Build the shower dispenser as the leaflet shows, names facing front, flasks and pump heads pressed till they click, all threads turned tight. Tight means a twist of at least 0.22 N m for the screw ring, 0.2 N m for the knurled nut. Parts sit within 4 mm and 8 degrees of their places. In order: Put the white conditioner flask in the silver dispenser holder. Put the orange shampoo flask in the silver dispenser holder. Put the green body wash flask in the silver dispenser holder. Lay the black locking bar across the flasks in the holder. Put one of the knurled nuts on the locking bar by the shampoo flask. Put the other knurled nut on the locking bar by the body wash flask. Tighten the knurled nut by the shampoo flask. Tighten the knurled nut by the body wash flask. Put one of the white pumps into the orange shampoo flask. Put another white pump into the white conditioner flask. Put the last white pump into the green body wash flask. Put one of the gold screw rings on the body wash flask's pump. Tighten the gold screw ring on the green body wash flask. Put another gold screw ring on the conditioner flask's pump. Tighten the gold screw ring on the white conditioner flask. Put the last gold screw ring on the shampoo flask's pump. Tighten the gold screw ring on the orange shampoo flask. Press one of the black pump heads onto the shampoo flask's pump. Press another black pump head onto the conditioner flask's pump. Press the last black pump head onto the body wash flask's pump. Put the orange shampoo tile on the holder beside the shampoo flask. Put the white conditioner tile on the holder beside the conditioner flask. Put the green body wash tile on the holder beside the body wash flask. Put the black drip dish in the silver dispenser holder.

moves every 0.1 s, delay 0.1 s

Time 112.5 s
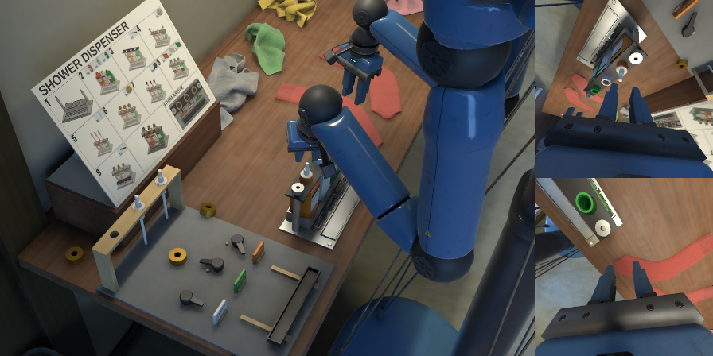C545 R559734554496600500427497568032e620701507 L520719485493590543402500482024e573700408

R526503540502474498500 L442495486499477500500
R521502533502479498500 L438508486499477500500
R517501527502483498500 L438514486500478500500
R513501519501488499500 L439516486500478500500
R508500512501492499500 L439516487499477500500
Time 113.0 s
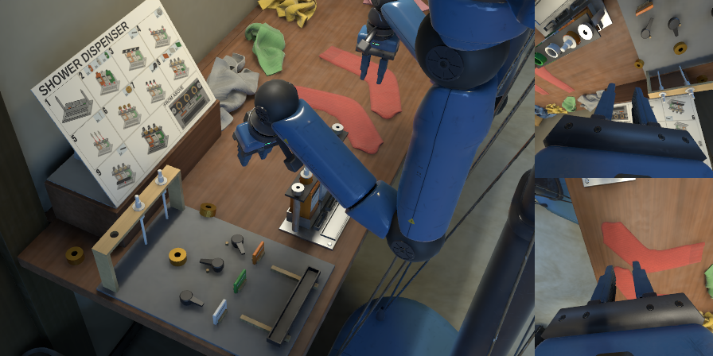C545 R570735572498600501405498532032e615701510 L489720477477590536417501445032e562701418

R504500506501496499500 L439516487499477501500
L440516487500478501500
R500500500 L441516486500479501500
L445514487499480500500
L453512489499482500500
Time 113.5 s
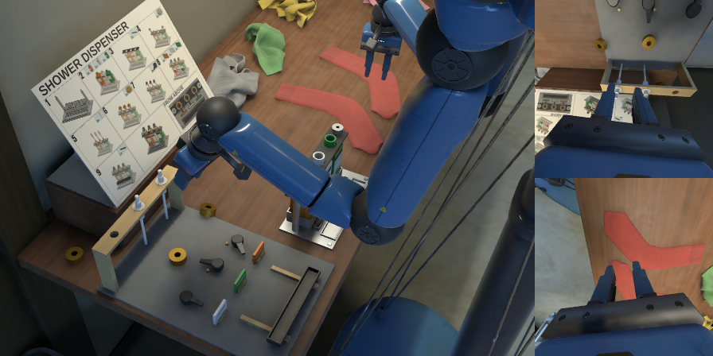C545 R572735575499600501404499527032e615701511 L457728469465591524446501416032e545698425

L462510491500486501500
L473507494500490501500
L483504496500493501500
L491502498
L498501499500499500500
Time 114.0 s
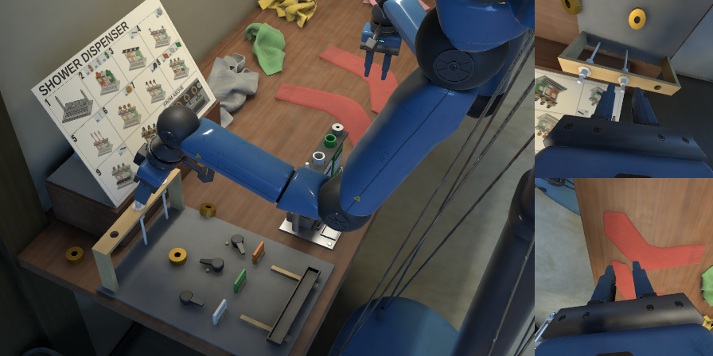C545 R572735575499600502404499527032e615701511 L441733465460590516464501407032e537696428

hold
hold
hold
L496507504
L492515507499500500500
L490517506
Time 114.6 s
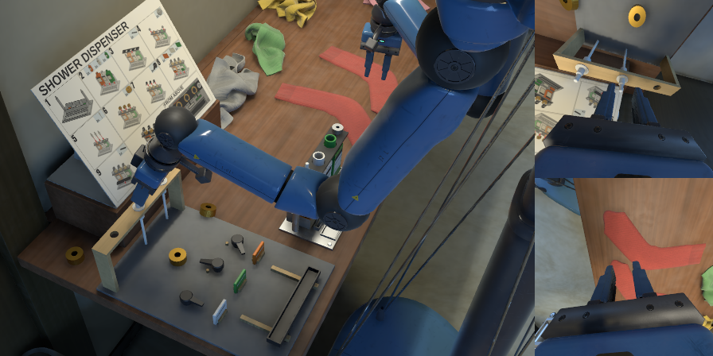C545 R572735575499600502404499527032e615701511 L439735466461591515465500406032e535695428

L491517504
L493514503
L496510502
L499505501
L500501500
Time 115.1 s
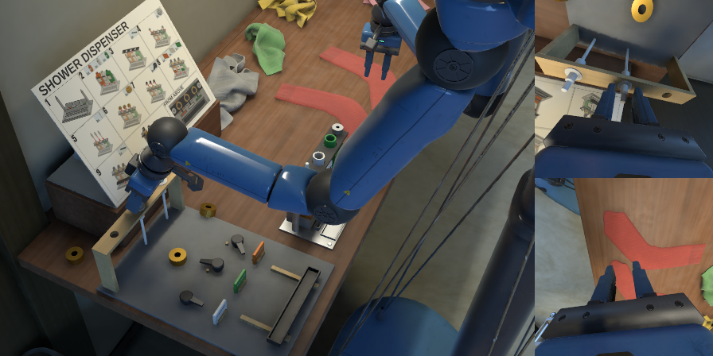C545 R572735575499600502404499527032e615701511 L435743468461591515465500406032e533694430

hold
L500499499500500500468
hold
L500500500
hold
hold
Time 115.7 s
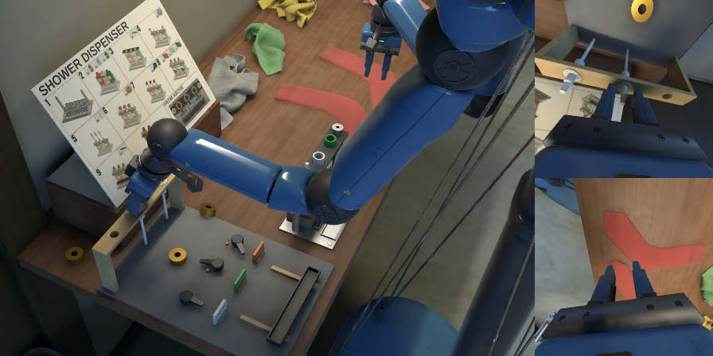C545 R572735575499600502404499527032e615701511 L435743468461591515465500406019e532694430

hold
hold
hold
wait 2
L500486500
L500471500
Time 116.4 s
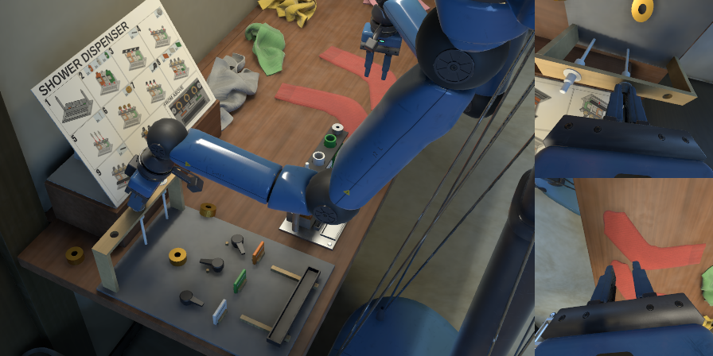C545 R572735575499600502404499527032e615701511 L435740468460591515465500406011e532694430

L500460500
L500454500
L500451500
L501451500
L504449502500502500500
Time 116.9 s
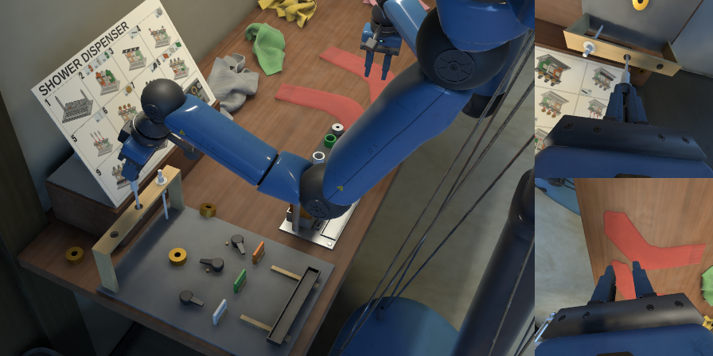C545 R572735575499600502404499527032e615701511 L436715468460591515465500406011e528692432

L511450505500505500500
L528462512500509500500
L545477519500513500500
L555490522500514499500
L558498523500514499500
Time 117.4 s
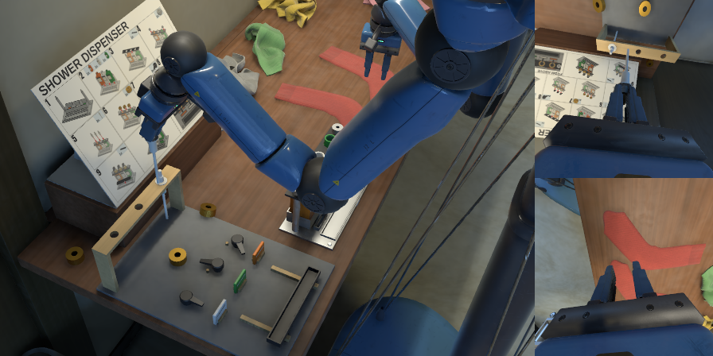C545 R572735575499600502404499527032e615701511 L453698476463590522449500414011e531693434

L558502524500515500500
L558502524500515500500
L559502523500515499500
L559502523500515499500
L558502524501515500500
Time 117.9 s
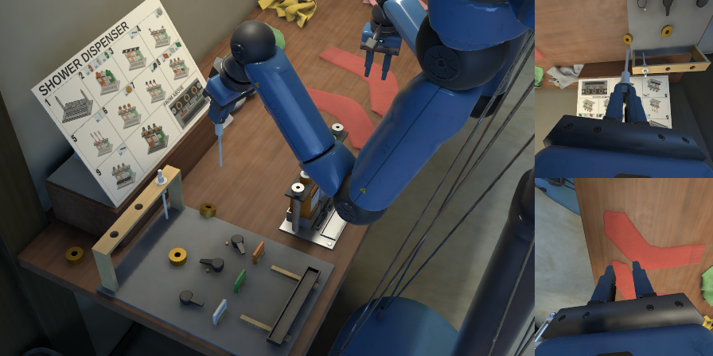C545 R572735575499600502404499527032e615701511 L485698489470590530427499431011e547698432

L558502524501515500500
L559502523501515500500
L559502523501515500500
L557502523500514499500
L554504521500514499500
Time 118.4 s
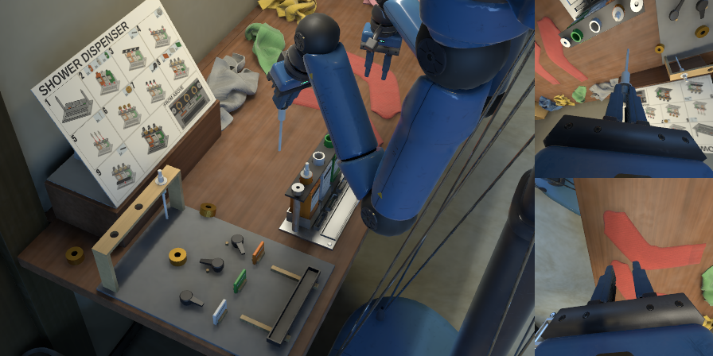C545 R572735575499600502404499527032e615701511 L517699502479590538412499453011e558700428

L545510517500512499500
L535515513499510498500
L521517508499507498500
L509515504
L503509501500501500500
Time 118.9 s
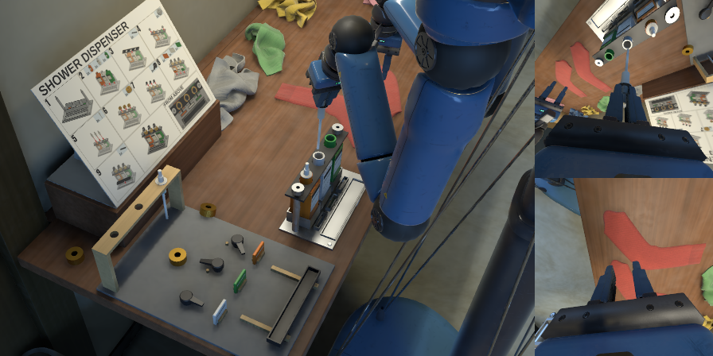C545 R572735575499600502404499527032e615701511 L532706508486591540405500467011e562701425

L501503500
hold
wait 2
L500511499
L500523498501501500500
L500531498
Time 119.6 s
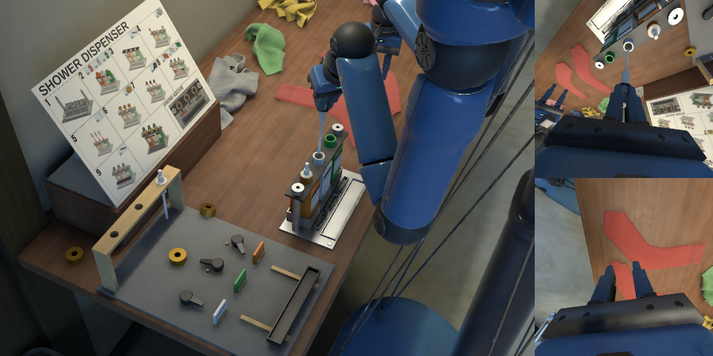C545 R572735575499600501404499527032e615701511 L533710508486591540405500468011e563701421

L500533499
L501533500
L501531500
L500525500
L500518500
